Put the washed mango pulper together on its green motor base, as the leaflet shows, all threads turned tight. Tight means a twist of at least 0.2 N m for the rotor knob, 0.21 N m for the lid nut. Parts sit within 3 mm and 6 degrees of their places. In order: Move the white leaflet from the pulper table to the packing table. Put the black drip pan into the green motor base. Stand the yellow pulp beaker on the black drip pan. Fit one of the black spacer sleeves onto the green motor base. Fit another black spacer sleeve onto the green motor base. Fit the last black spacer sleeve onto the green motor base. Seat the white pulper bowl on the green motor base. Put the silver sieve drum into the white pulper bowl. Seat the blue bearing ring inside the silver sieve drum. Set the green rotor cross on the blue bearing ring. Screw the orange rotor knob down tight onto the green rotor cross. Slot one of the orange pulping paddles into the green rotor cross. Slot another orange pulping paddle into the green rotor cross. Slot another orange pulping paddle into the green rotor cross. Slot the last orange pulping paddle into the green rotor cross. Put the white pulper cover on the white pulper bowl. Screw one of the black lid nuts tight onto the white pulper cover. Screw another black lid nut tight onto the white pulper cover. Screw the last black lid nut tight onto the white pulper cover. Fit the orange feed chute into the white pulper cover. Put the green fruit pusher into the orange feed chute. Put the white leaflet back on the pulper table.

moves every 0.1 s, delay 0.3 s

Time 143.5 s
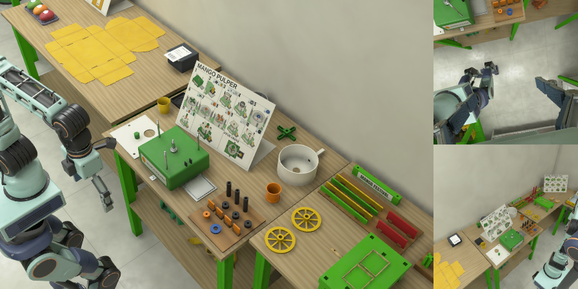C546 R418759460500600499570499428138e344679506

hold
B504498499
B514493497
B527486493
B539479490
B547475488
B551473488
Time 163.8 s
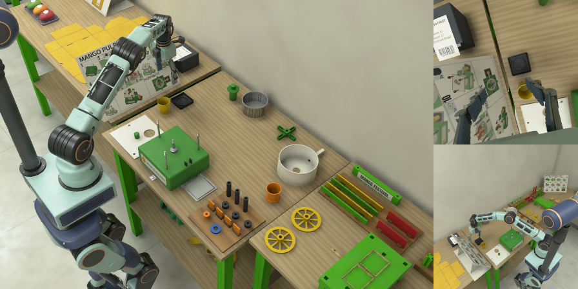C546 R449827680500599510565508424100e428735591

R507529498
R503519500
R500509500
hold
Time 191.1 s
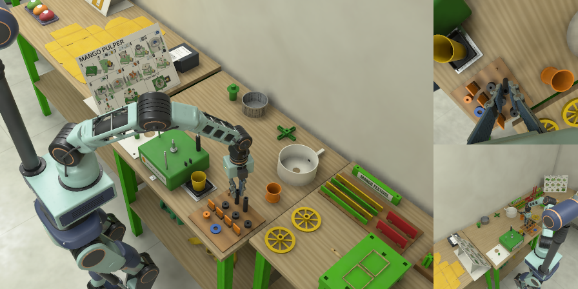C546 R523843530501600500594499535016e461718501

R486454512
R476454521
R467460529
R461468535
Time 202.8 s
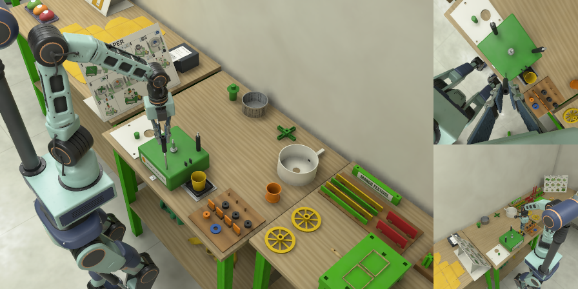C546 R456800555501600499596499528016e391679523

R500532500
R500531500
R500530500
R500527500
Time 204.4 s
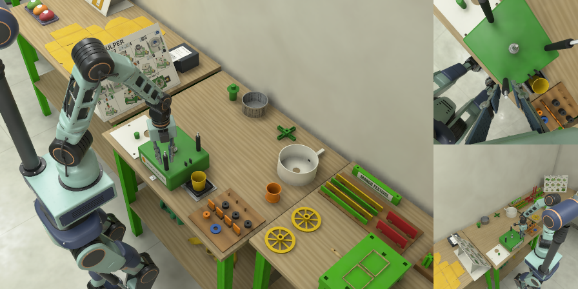C546 R456825555501600499596499529030e421685515

R504460501500501500500
R510450502501502499500
R524452506502504499500
R539463510503507500497
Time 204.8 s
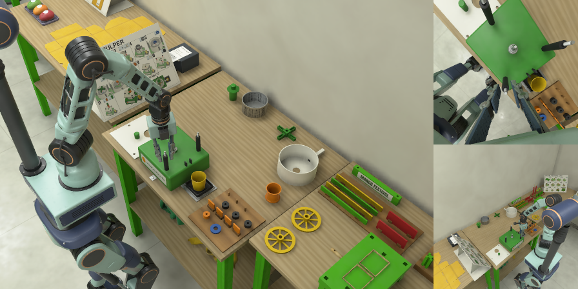C546 R456820555501600499596499529030e416683515

R555481512505510500500
R563497512506512499500
R566509513506512498500e563523480
R565516514506512498500
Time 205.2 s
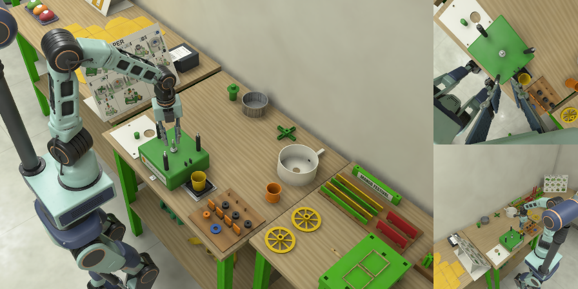C546 R465800558503600502597497522027e404680517

R565520514506512498500
R565520514506512497500
R564519514506512497500
R565520514507512498500
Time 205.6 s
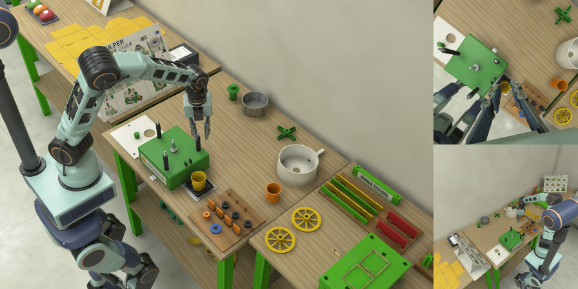C546 R493802563505599510600495504027e430689509

R565520513507511498500
R565520513507511498500
R565520514507512499500
R564523514507512499500
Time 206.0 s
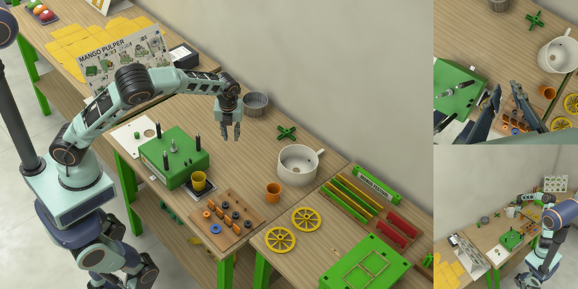C546 R520810570508598518599494487027e450704511

R561526513506511499500
R556529512506510499500
R541533510504507499500
R526535506503505498500
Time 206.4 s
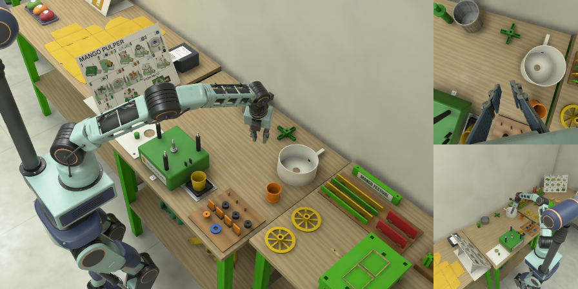C546 R548818575511596526595497470027e467725516

R513527503
R505519501
R501511501
hold
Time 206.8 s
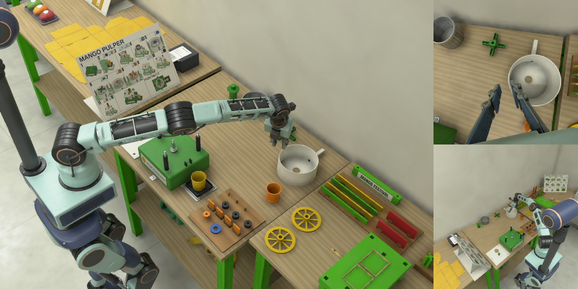C546 R565831579514594531592500460027e476749526

hold
hold
R500508500500501501500
R500517500
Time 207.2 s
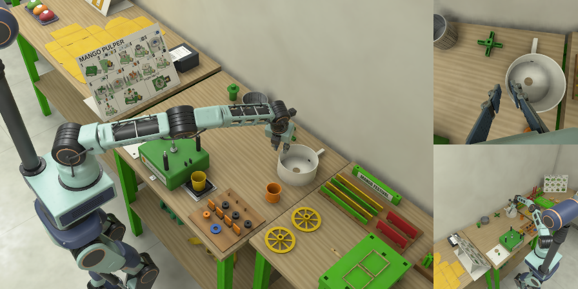C546 R567836580515594531591499459027e476752526

R500521500
R500519500
R500511500
R500504500
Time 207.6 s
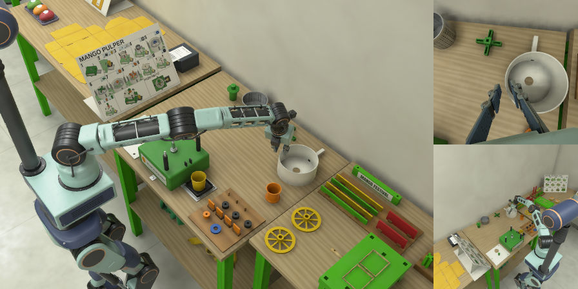C546 R567839579514594531591500458027e477754527

hold
R500500499500500500473
hold
hold
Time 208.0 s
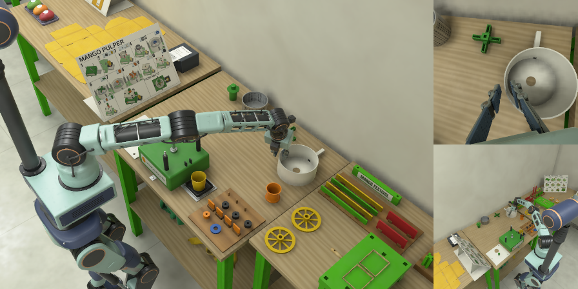C546 R567844579515594531591500458027e477757527

hold
hold
hold
hold
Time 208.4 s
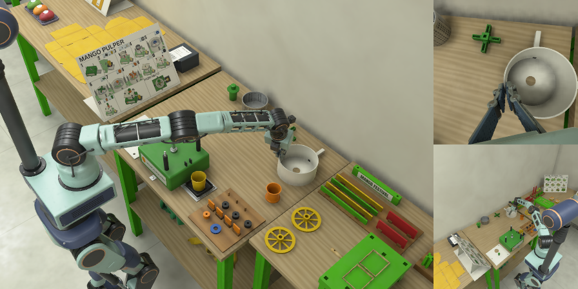C546 R567844579515594531591500458003e477757527

hold
R500489500
R499477501
R496460501499502500500e494471494
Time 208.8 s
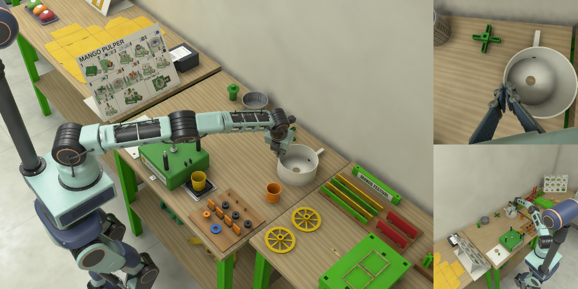C546 R567844579514594531591500458003e477758527

R490449502499505500500e492458491
R480445504498510501500
R468450506498514502500
R459457507498518503500
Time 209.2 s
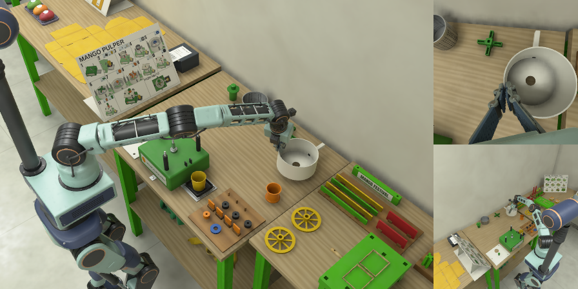C546 R565833580515594530590500456003e476751526

R452464508497521503500
R447472510497523503500
R445478511497525503500
R443480510497526502500
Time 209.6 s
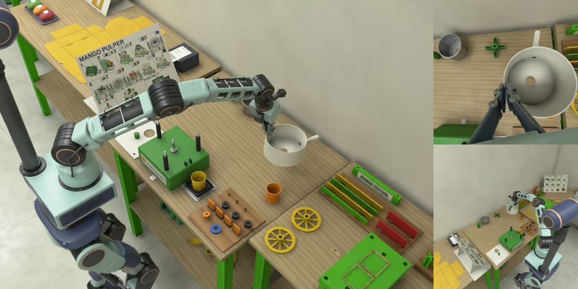C546 R550812582518595524577501436003e467725523

R442481511497526501500
R443481511498526500500
R444481511498526500500
R444481511498525499500
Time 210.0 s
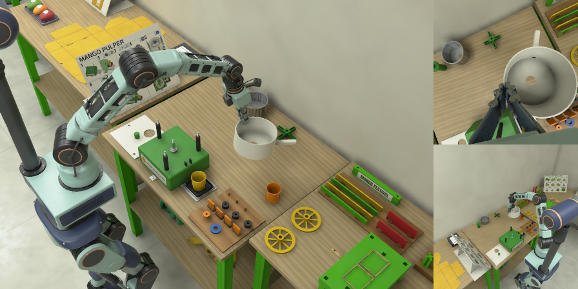C546 R526803586523597512547500412003e448702529

R443481512498525498500
R443482512499526497500e463485505
R444483511499526496500
R446488511499524496500
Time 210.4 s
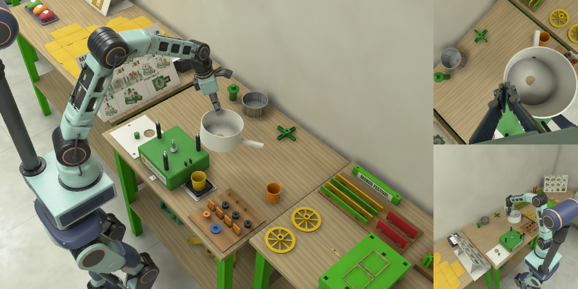C546 R502795591527596501510499401003e427690536

R449494511499522496500
R462507508500517497500
R476517505500511498500
R489519503499505499500
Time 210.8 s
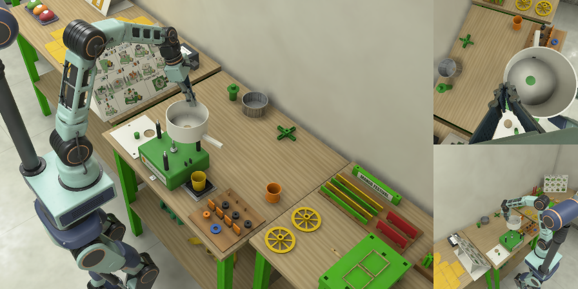C546 R477789595531595490472499404003e412684537

R496516502
R499509500500500501500
hold
hold
